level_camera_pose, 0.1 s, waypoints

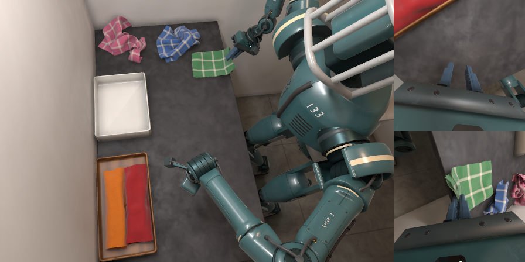R 199 1026 814, -56 81 -15, -81 -58 -10, 4. L 48 929 259, -3 99 13, 52 -9 85, 29. Camera 1063, 5 91 42, 100 -6 0
R550757453444581485419442490004 L512732315497599513552491585029

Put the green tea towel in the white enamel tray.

R549756454453587485413451489000 L512732315497599513551490586029
